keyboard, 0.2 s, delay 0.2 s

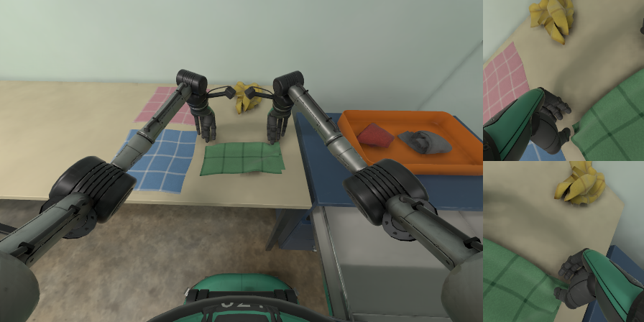R 112 474 466, -1 90 -43, 4 43 90, 23, tips 15 28 124, 21 66 125, 4 66 125, -13 66 122, -28 67 109. L -118 471 469, -2 91 -42, -3 -42 -91, 23, tips 10 -27 121, 27 -67 129, 2 -64 126, -13 -64 122, -28 -66 110. Base. Head 0 45. Camera 1283, 0 79 61, 100 0 0

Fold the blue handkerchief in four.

R> r1 w3 x1 L> r2 w1 x1 index -1 -1 -1
